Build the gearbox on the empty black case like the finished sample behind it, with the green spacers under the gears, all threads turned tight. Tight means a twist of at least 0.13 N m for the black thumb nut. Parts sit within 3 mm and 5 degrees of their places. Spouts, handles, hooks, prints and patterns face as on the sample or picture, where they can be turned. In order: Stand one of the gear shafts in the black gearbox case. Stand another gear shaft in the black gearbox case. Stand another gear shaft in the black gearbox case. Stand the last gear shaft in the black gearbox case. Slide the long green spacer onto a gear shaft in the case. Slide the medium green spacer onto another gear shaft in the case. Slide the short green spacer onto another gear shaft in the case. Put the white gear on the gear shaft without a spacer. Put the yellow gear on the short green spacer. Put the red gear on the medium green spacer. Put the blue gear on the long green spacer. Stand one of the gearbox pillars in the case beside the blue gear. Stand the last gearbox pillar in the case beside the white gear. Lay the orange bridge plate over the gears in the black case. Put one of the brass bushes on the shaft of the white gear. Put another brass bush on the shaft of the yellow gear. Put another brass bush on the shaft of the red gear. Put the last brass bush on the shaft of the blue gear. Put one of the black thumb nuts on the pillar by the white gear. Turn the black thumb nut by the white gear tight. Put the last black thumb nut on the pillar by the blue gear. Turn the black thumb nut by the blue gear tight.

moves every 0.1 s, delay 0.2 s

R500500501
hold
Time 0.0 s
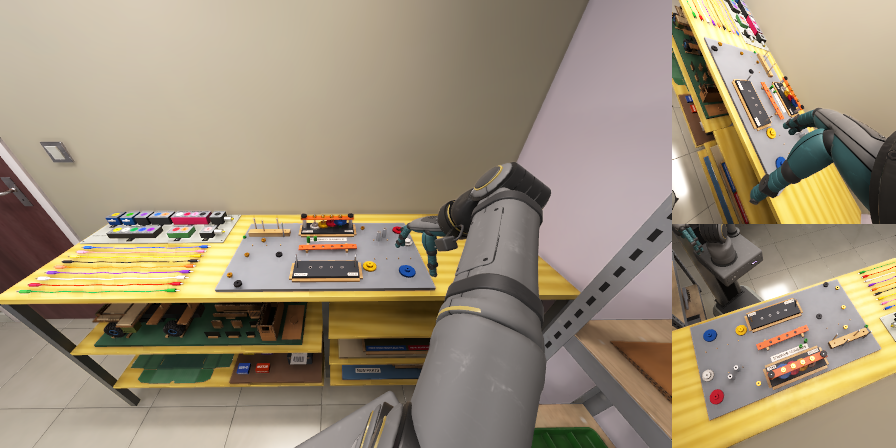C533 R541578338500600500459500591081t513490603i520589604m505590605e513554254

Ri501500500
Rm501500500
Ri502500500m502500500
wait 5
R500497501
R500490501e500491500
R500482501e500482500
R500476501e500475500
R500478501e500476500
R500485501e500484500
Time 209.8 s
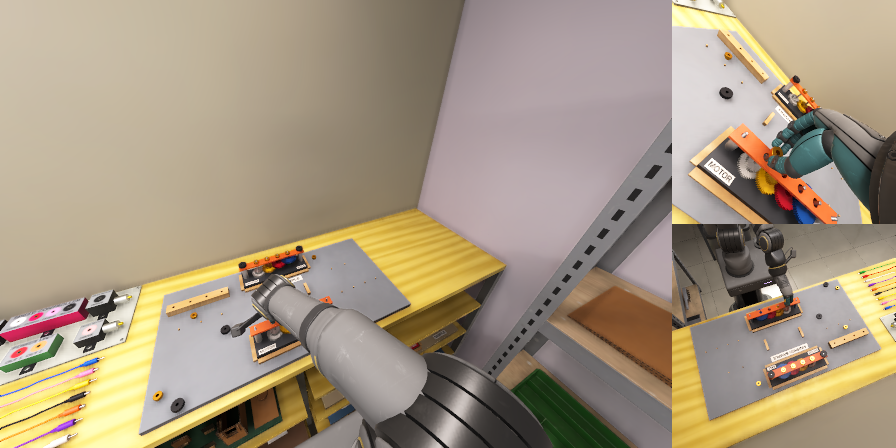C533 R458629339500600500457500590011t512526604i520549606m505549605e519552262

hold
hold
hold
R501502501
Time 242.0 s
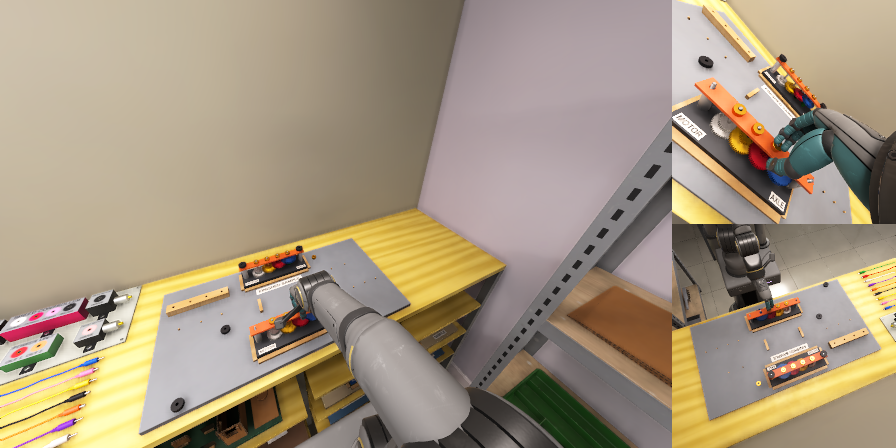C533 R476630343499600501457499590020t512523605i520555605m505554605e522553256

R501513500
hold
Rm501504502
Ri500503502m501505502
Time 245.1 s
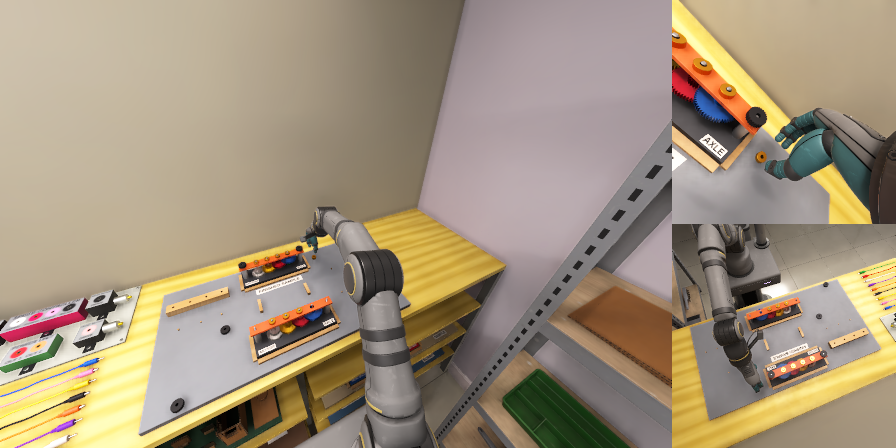C533 R479638417500600499457501590028t512520605i520560606m506560606e515575321

hold
hold
hold
hold
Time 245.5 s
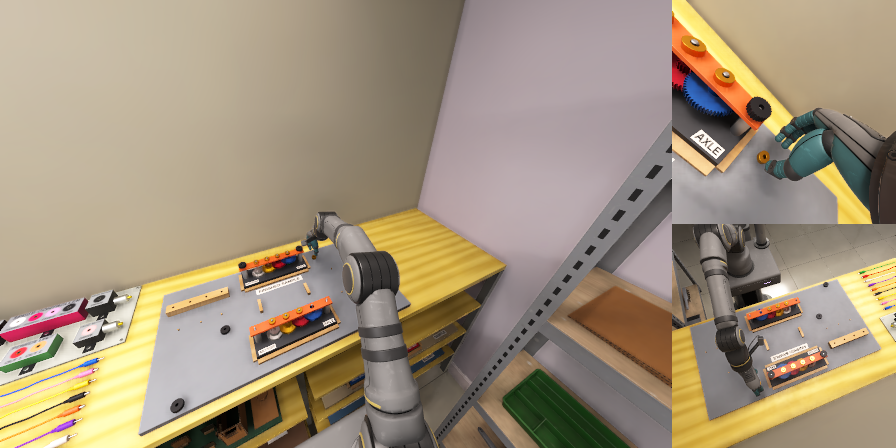C533 R479640418500600500457500590028t512520605i520560606m506560606e515576322

R500499499
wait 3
R500508500
R500515500
R500521499
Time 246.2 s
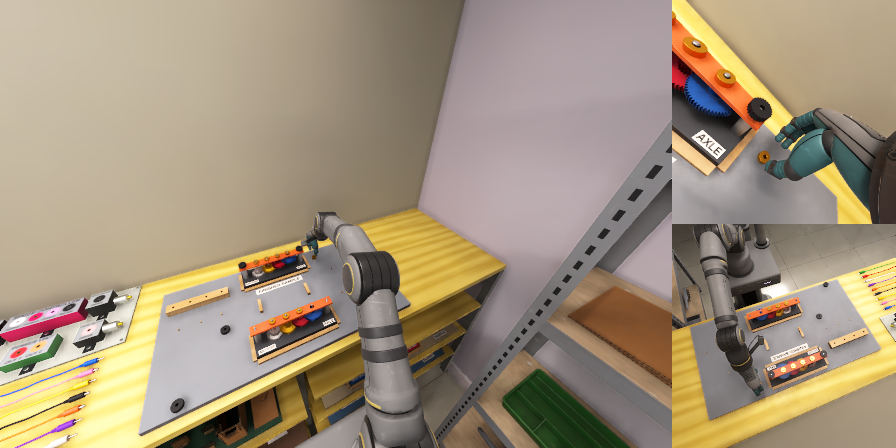C533 R479640417500600500457500590028t512520605i520560606m506560606e515576322

R500520500
R501513500
R501506500
hold
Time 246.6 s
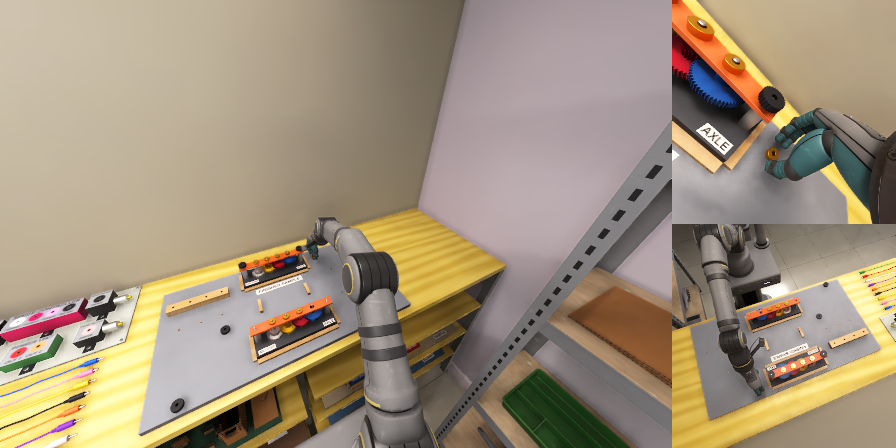C533 R479647417500600500457500590028t512520605i520560606m506560606e515577323

hold
R500500500
Rt500504500i500496500m500497500
Rt500506500i500494500m500494500
Ri500494500
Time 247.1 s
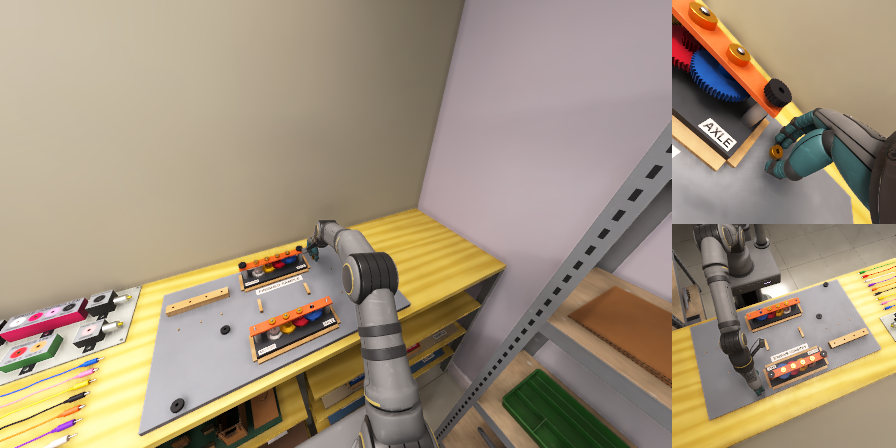C533 R479648417500600500457500590028t512520605i520560606m506559606e515577323

Rt500505500i500493500m500494500
Rt500505500i500493500m500494500
Rt500505500i500493500m500494500
Rt500500499i500499499m500494499
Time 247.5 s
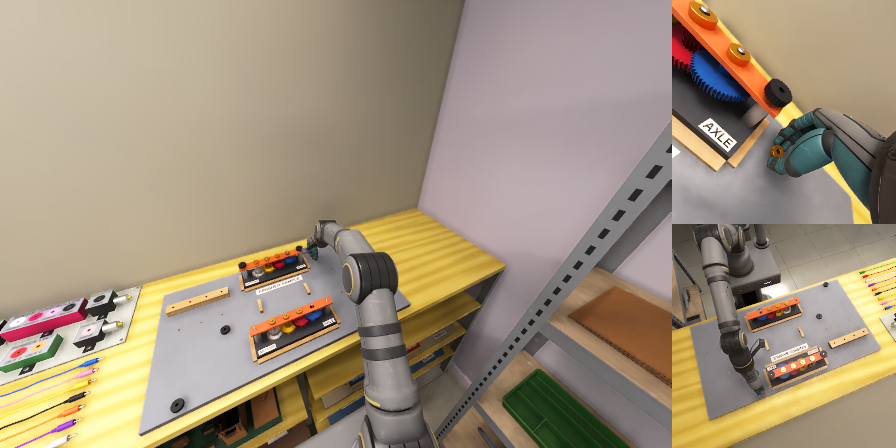C533 R479648417500600500457500590014t512526605i520552606m506552606e515577323

Rt501506498i499496498m500498498
Rt502510497i499495498m500498498
Rt501511497
hold
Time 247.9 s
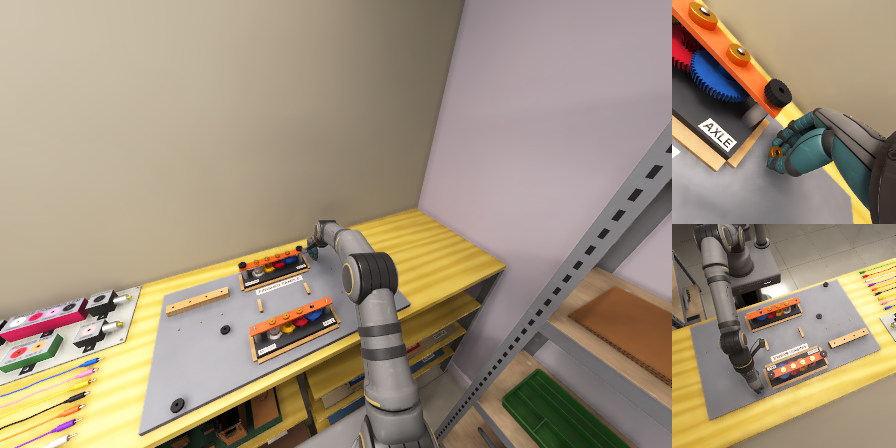C533 R479648417500600500457500590012t512526605i520550606m506550605e515577323

Rt501508498
R500498500
R500491499
R500482498
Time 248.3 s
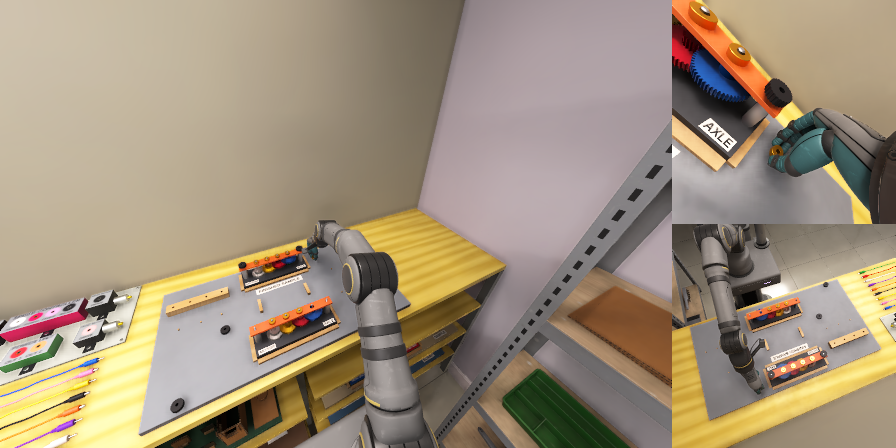C533 R479648417500600500457500590011t512527604i521550606m506550605e515577323

R501472493
R501464488
R502458482
R502456479
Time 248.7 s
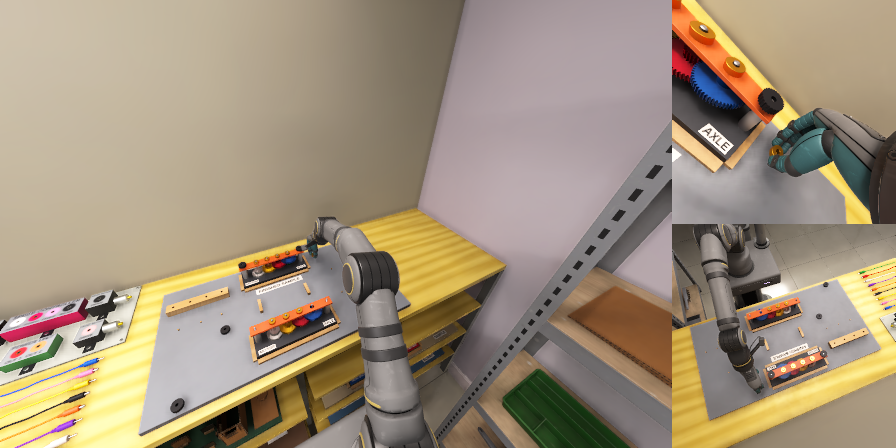C533 R479642416500600500457500590011t512527605i521550606m506550605e515573320

R502463476
R502474475
R503486473
R503493470
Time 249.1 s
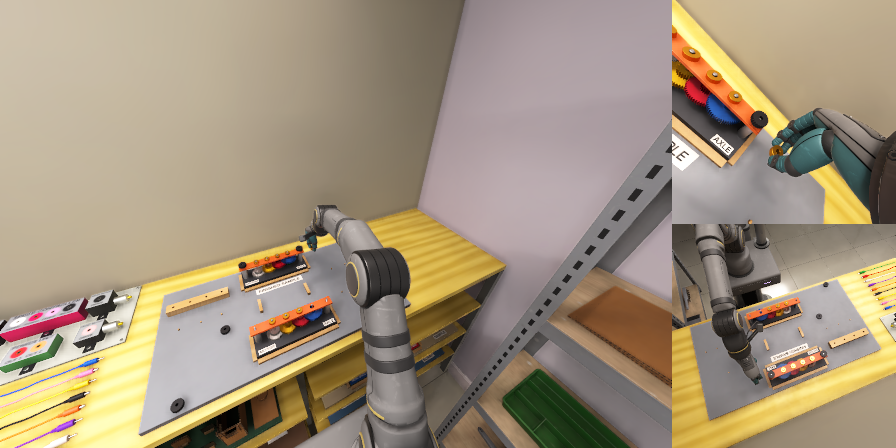C533 R479628409500600500457500590011t512527605i521550606m506550605e516565312

R503497461
R503498451
R504499442
R505500438
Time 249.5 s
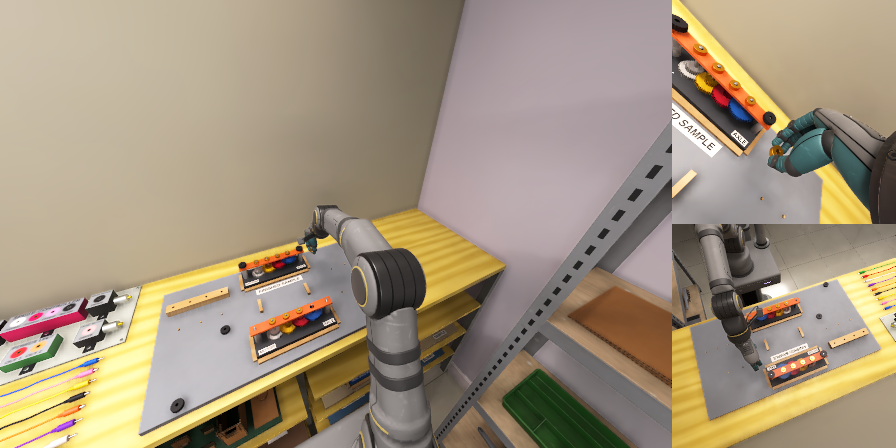C533 R480625397500600500457500590011t512527605i521550606m506550605e518558300

R506500436
R506500436
R505499437
R505499440
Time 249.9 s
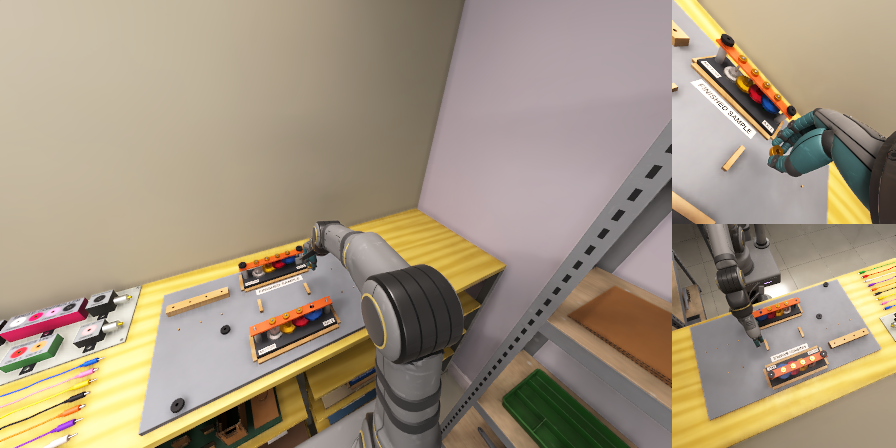C533 R481625373500600501457499590011t512527605i521550606m506550605e519552281

R504500449
R503501459
R502503472
R501506482
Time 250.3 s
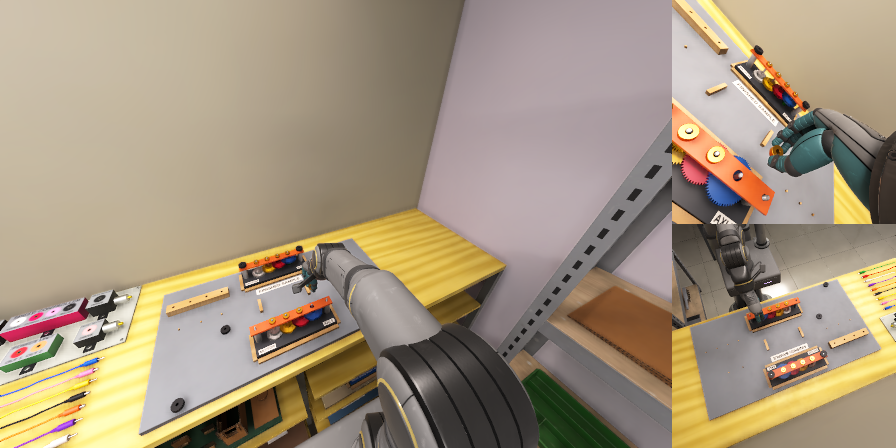C533 R483625356500600501457499590011t512527605i521550606m506550605e520552262

R501505492
hold
hold
hold
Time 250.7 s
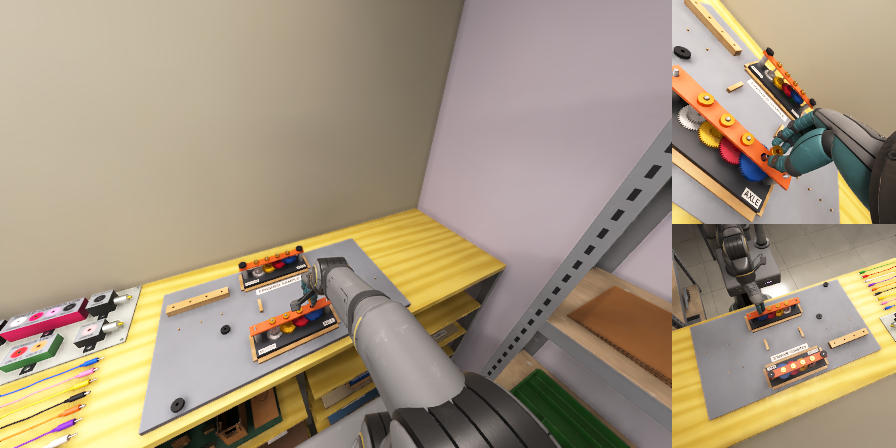C533 R483627350500600500457500590011t512527605i521550606m506550605e521552258

hold
hold
R500500501
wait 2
R500503501
R501507501
R501509501
R501508501
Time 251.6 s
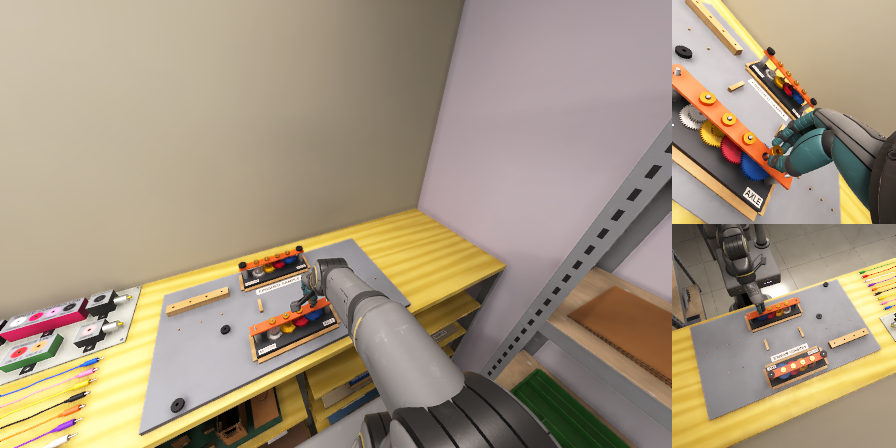C533 R483628350500600500457500590011t512527605i521550606m506550605e521552259

R500505501
hold
hold
hold
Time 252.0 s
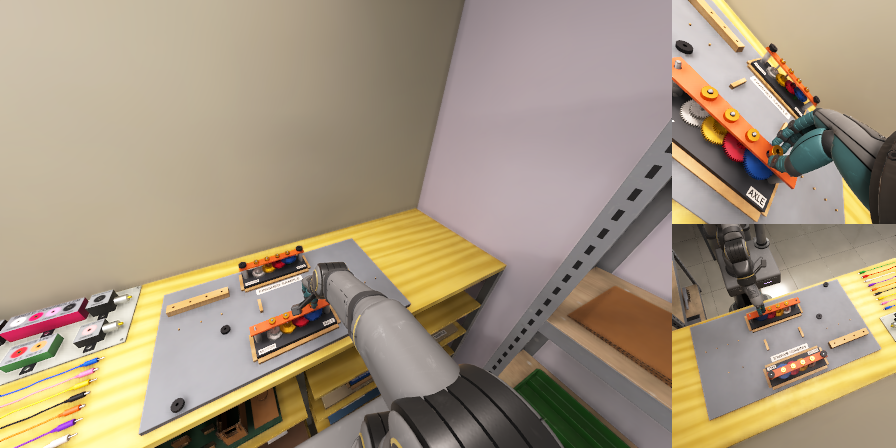C533 R483630350500600500457500590011t512527605i521550606m506550605e521552260

R501502502
R501504503
R501505503
R501505502
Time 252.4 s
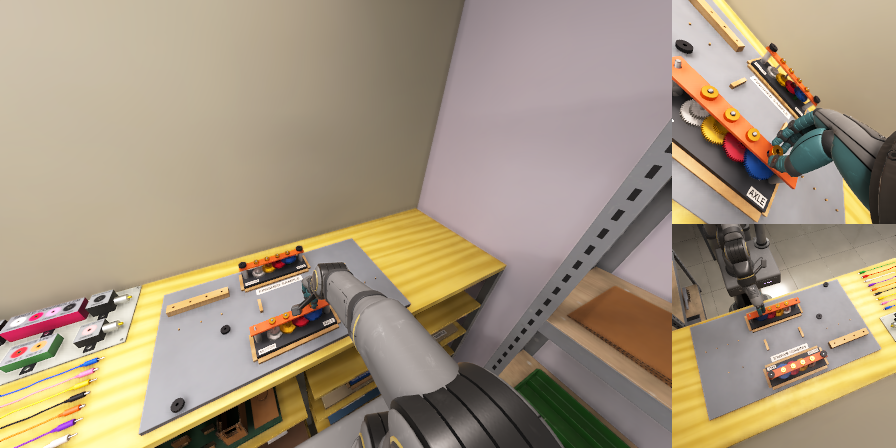C533 R483631350500600500457500590011t512527605i521550606m506550605e521552260

hold
hold
hold
Rt501504499i499497499m500499500
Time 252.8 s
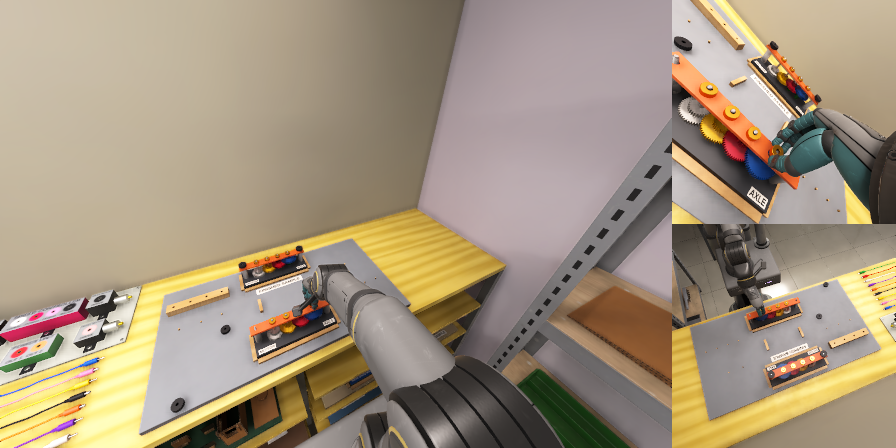C533 R483631350500600500457500590012t513527605i521551606m506550605e521552261

Rt501500500i500499500m500500501
Rt500499500i500501500m500501500
Rt500498500i500502500m500502500
Rt500498500i500502500m500503500
Rt500497500i500503500m500503500
R500500501i500504500m500503500
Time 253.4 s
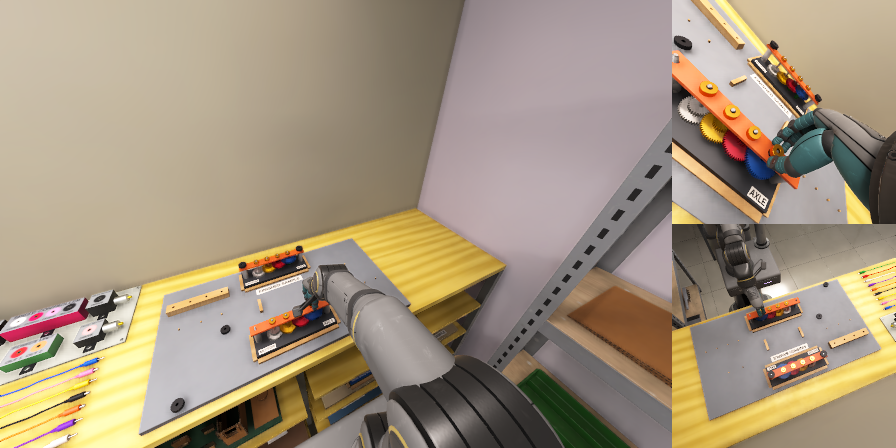C533 R483632350500600500457500590016t513524605i521553606m506553606e521552261

Rt500499500
Rm500502500
hold
Ri499499499
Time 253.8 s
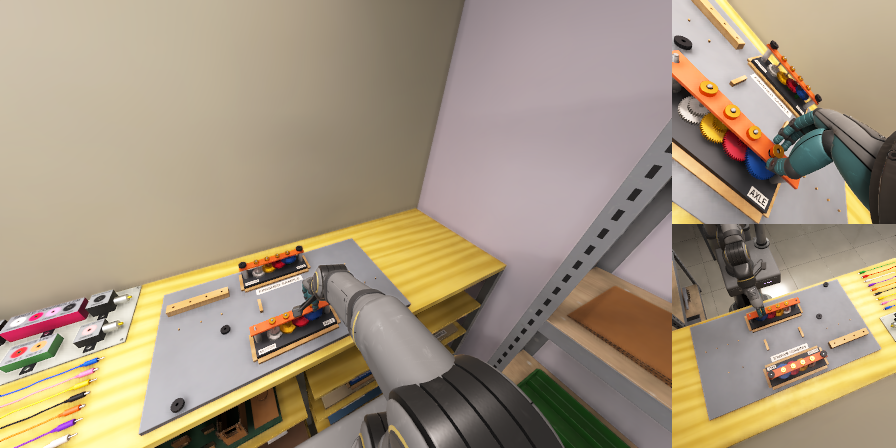C533 R483632350500600500457500590021t513523605i521556606m506556605e521552261

hold
R500497501
R500492501
R501488499
R502488496
R503491492
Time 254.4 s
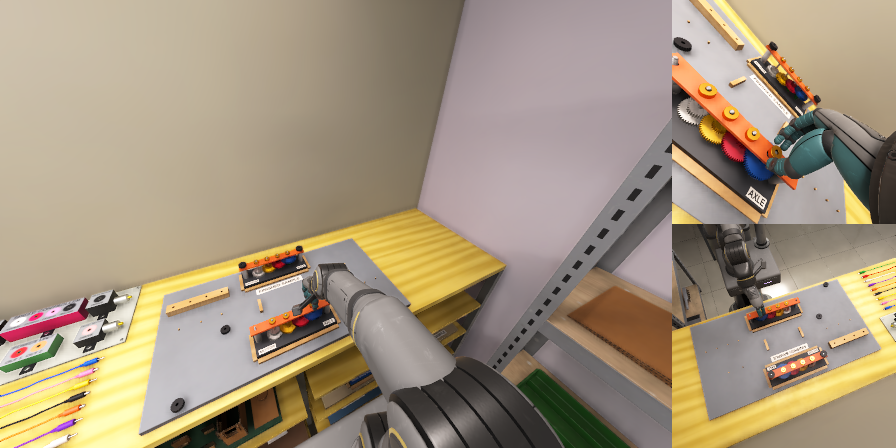C533 R483630350500600500457500590020t513523605i520555605m506556605e521552260

R504495489
R504498490
hold
R501500499500500500500
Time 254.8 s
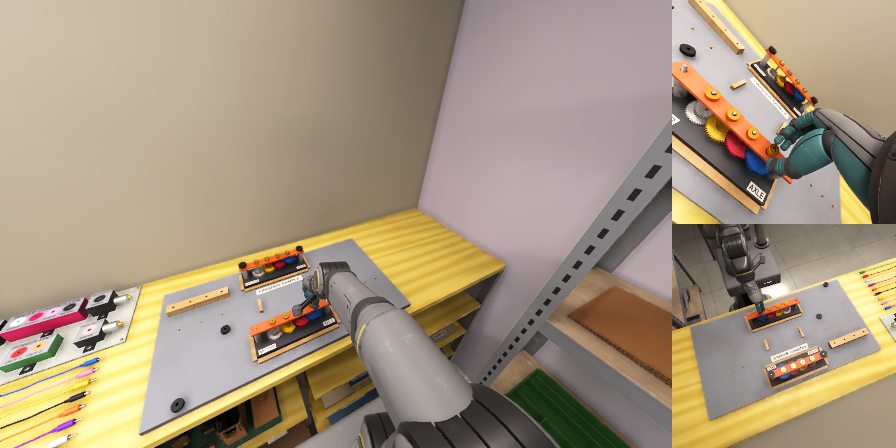C533 R484627347500600500457500590020t513523605i520555605m506556605e522553255

hold
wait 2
R501502501
R501505501
R501507501
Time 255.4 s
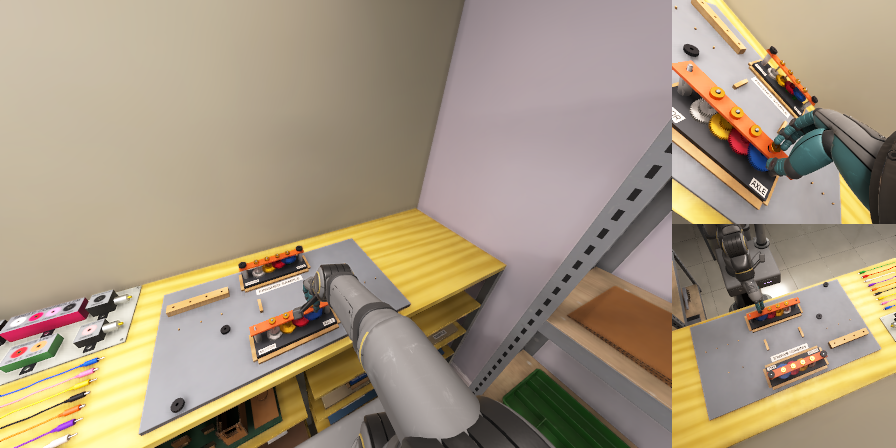C533 R484627346500600500457500590020t513523605i520555605m506556605e522553255

R500508501
R500507501
R500508501
R501509501m499501500
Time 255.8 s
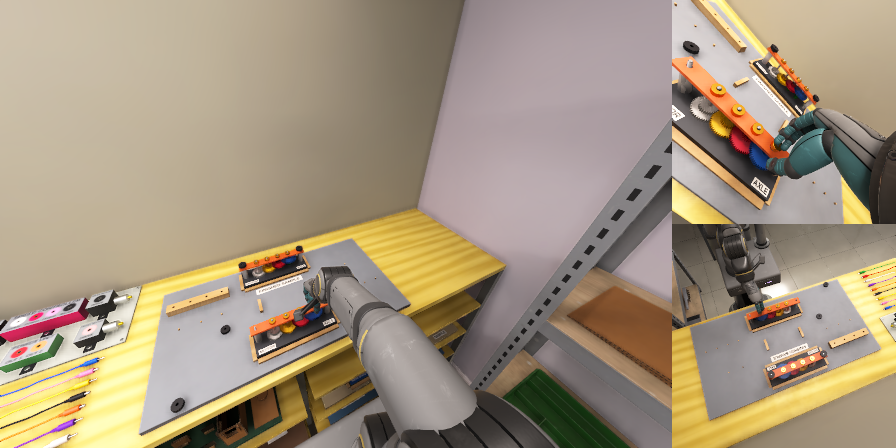C533 R485630347500600500457500590020t513523605i520555605m506555605e522553256

R501510501i501501501
R501511501i501502501
R501513500
Ri500504502
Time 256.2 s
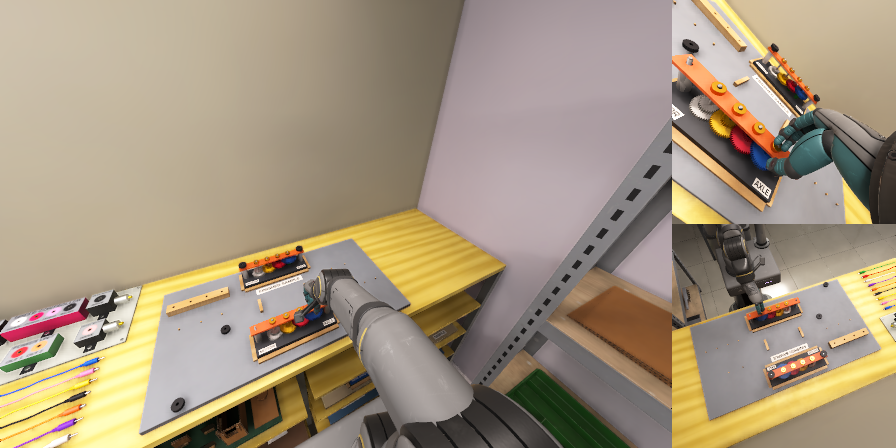C533 R484631347499600502457498590019t513523605i520553604m505555604e522553257

Ri500505502m500502502
Rm501503502
Ri501507502
Rm501504502
Ri501508502
R501511499t500498500i501511503m500507503
R501503499t500493500i500518502m500513502
R500495499i500520502m500515502
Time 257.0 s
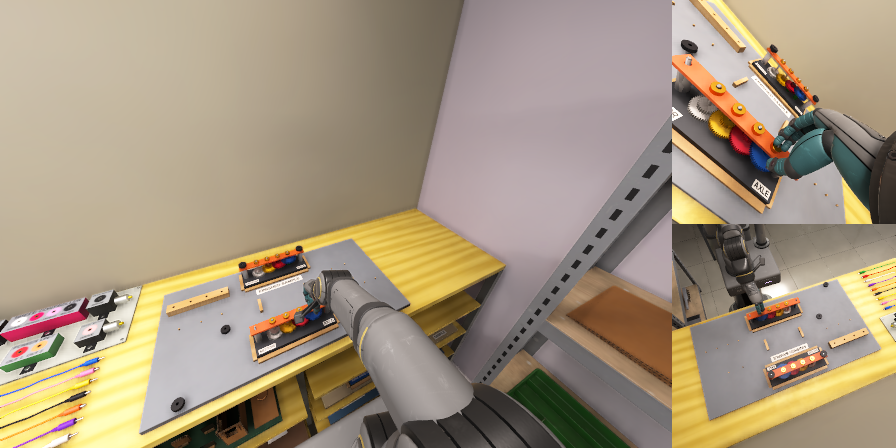C533 R484631348499600502457497590019t513523605i520553604m505555604e522553257

R493489500i500520501m500514502
R484484501i500509500m500509501
R472487498i500495499m500499499
R460493498i500491499m500494499
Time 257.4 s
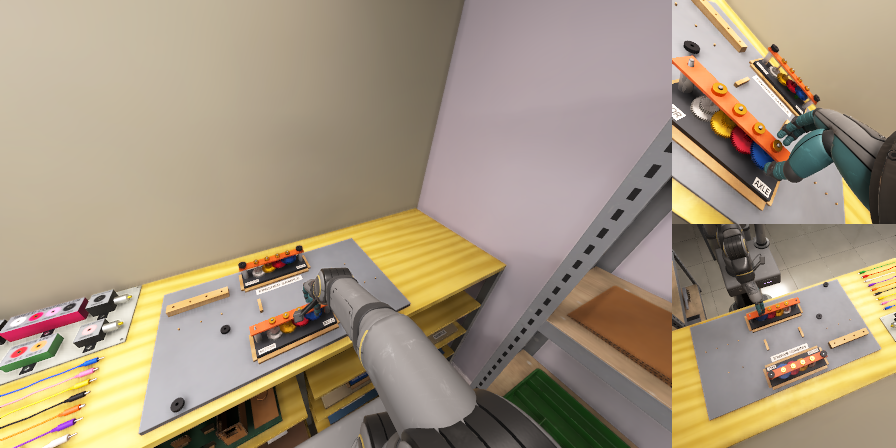C533 R483628346500600500457500590042t512516605i520572606m505569607e522553255

R448499497i500492499
R439500496500500500500
R434501495
R433502495500500500500e484498536
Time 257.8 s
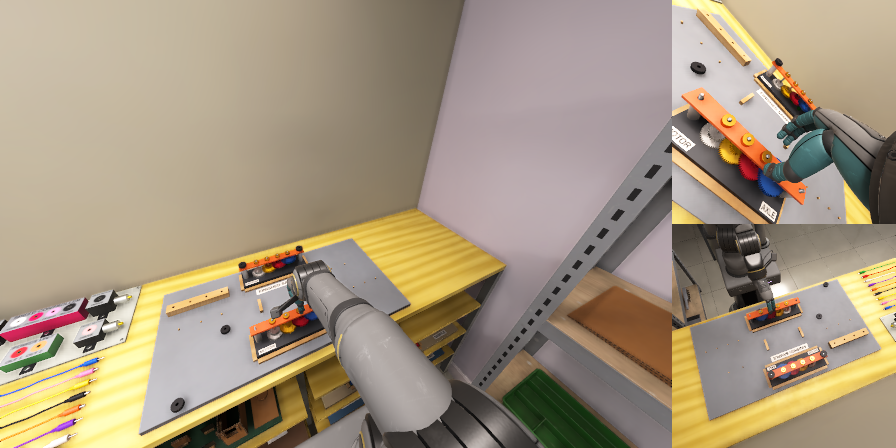C533 R466626345501600500457500590036t512516605i520564605m505564606e517552259

R438505495
R444505495e507501567
R449510496e509508578
R450519497e497517578
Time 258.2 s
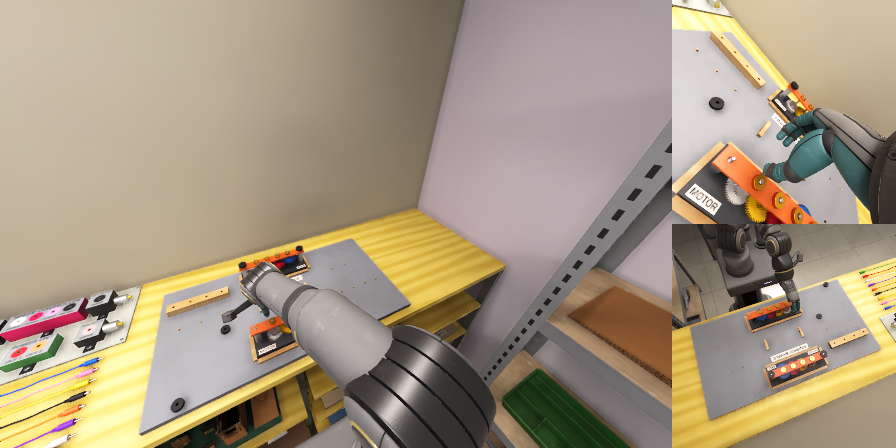C533 R448627344502600500457501590036t512516605i520564605m505564606e515551275

R451528498
R454531497501500501500
R463528497
R475523498
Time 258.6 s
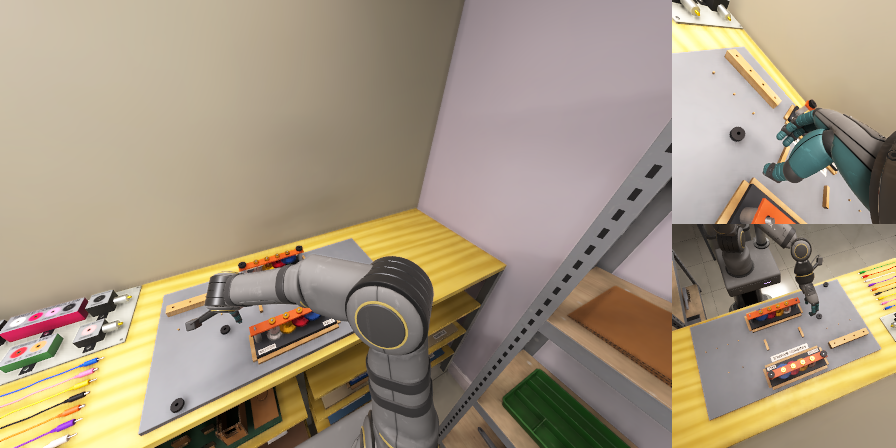C533 R430633343501600500457501590036t512516605i520564605m505564606e511558299

R486514499
R494507500
hold
hold
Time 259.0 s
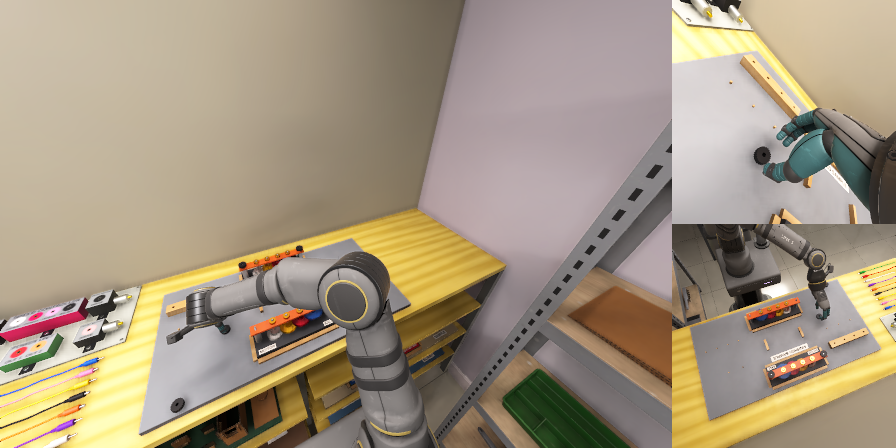C533 R421641342501600500457500590036t512516605i520564605m505564606e505562304

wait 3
R501499501
hold
R501499500
R501499500
hold
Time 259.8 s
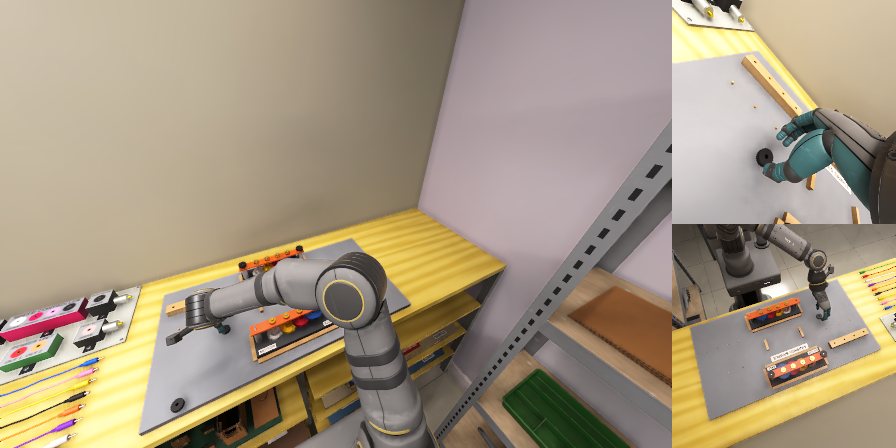C533 R421641342500600500457500590036t512516605i520564605m505564606e505562304

hold
R501507501
R501515501
R501520500
R501520500
R501513500
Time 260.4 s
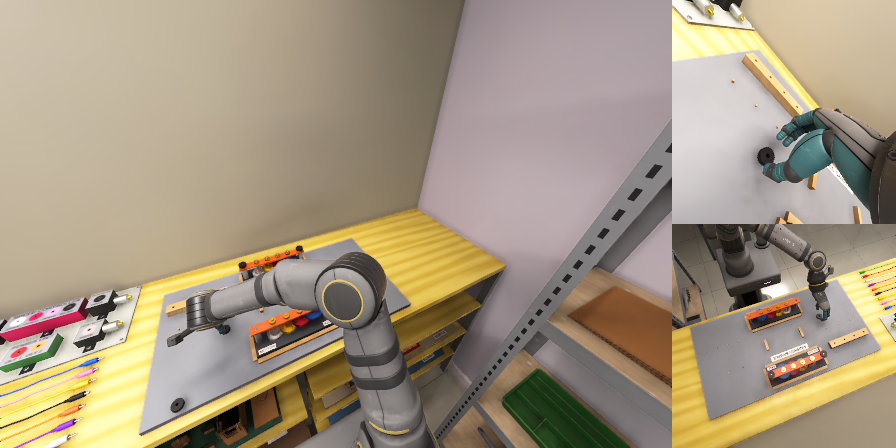C533 R421644342500600500457500590036t512516605i520564605m505564606e504563305

hold
hold
hold
Rt500503499i500498500m500496499
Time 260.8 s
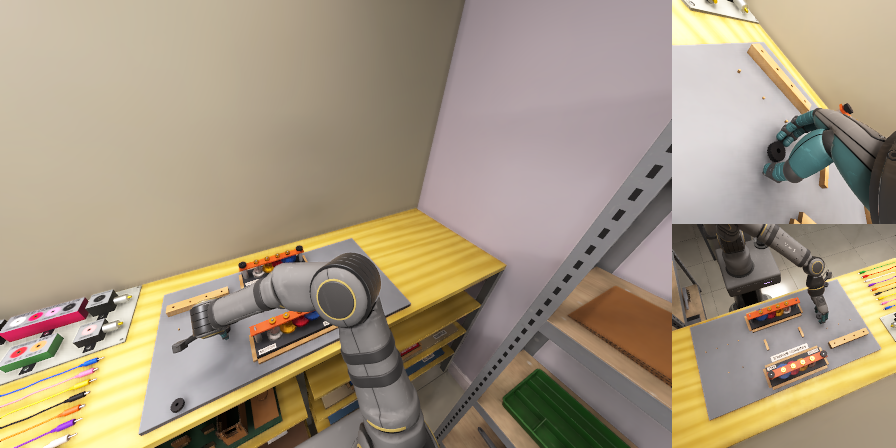C533 R422648342500600500457500590036t512516605i520564605m505564606e503564306

Rt500505499i500496500m500494499
Rt500505500i500496500
Ri500496500m500495500
Rt500503500i500496500m500496500
Rt500504500i500496500m500496500
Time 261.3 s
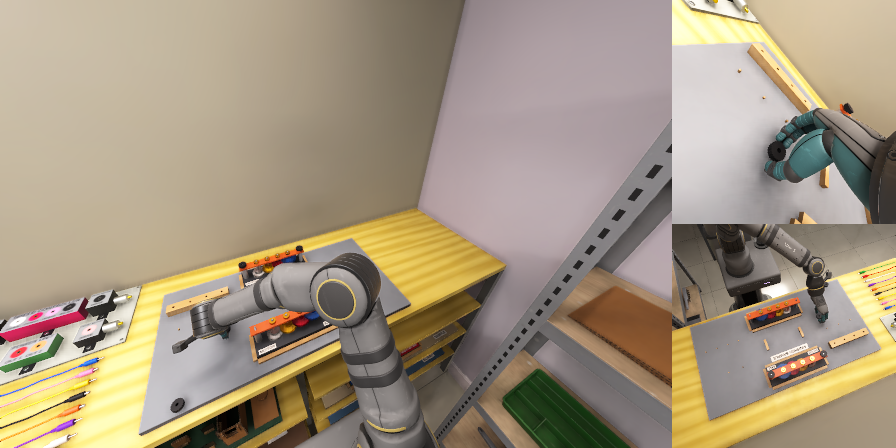C533 R422648342500600500457500590026t513520604i520559605m505558605e503564306

Rt500504500i500496500m500496500
Rt500504500i500496500m500496500
Rt500499500i500498500m500501500
Rt500504499m500499500
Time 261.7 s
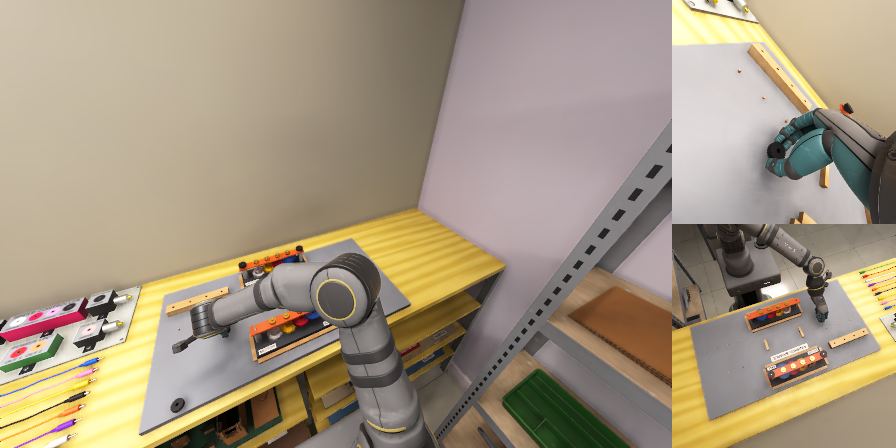C533 R422648342500600500457500590020t513523605i520556605m505555605e503564306

Rt501508498i500498499m500497499
Rt501511497i499497499m500496498
Rt501509498i499496499m500496498
hold
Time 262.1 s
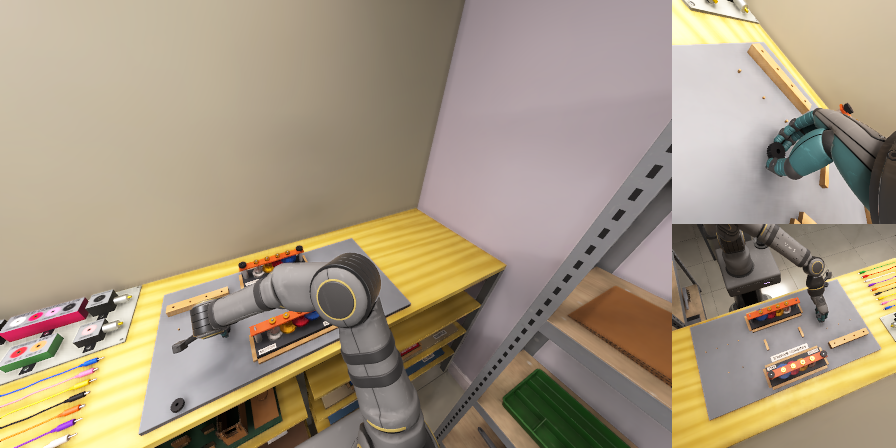C533 R422648342500600500457500590019t513524604i520555605m505554605e503564306

R500498501499499500500m500496499
R501492500499497500500i500495499
R502485500500493500500
R504484499500486500500
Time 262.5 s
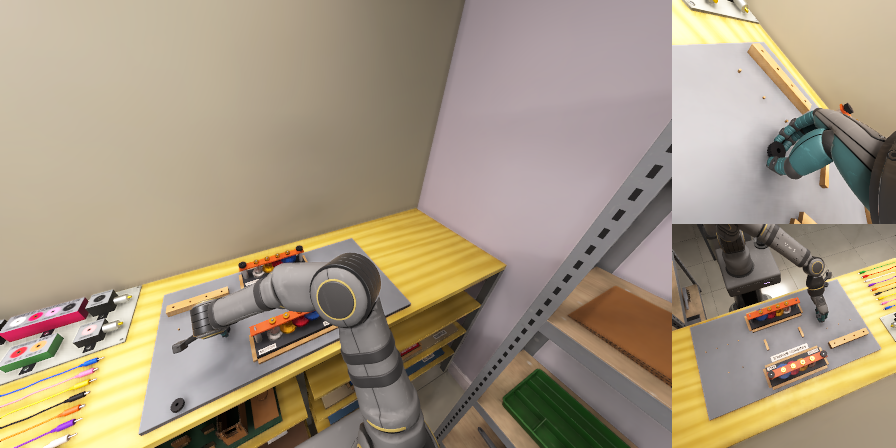C533 R422648342500600500456500590018t513524604i520555605m505554605e504564306

R507486499500479500500e521493499
R509489498499470500500t501509498m500495499e529496505
R511489498499462500500e536502514
R513489497499453500500e546516530
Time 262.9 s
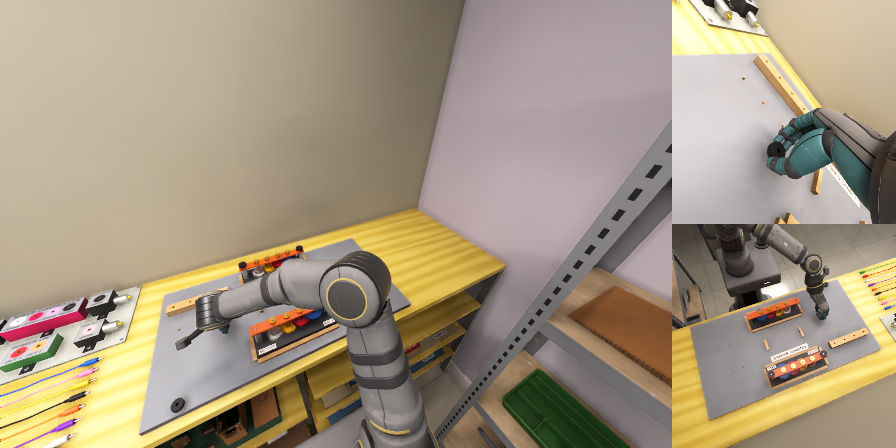C533 R423643341501600500441500581018t513524604i520555605m505554605e510562305

R514487497500447500500e554536547
R515484497500443501500e553556557
R516482498500442502500e542567555
R516482497499441501500e524569546
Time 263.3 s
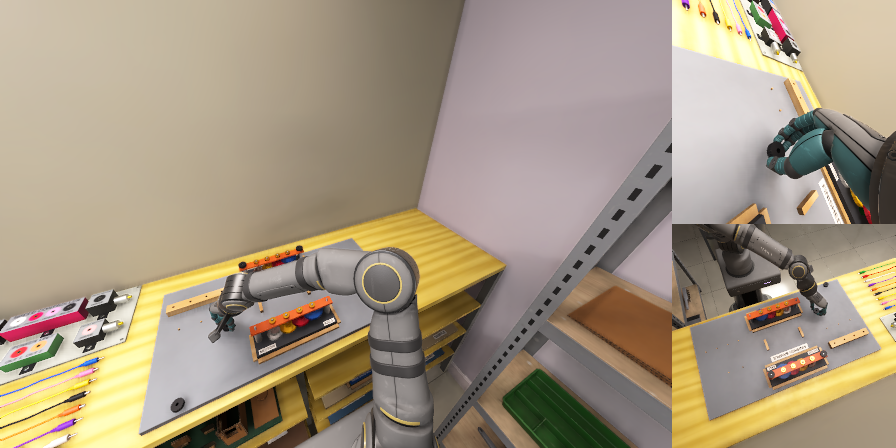C533 R427640340502600500408502538018t513524604i520555605m506554606e526571318

R516484496499441501500e504563536
R515486495499441500500
R516486495499441500500
R516486495499441499500
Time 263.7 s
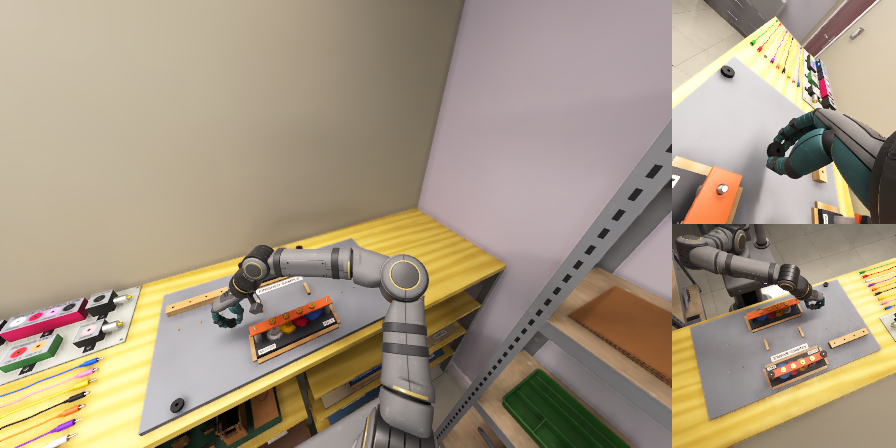C533 R432633338500600501404500471018t513524604i520555605m506554606e532592331

R515487494499442499500
R514488495499447499500e457512503
R512490495499453499500
R511493496499459498500
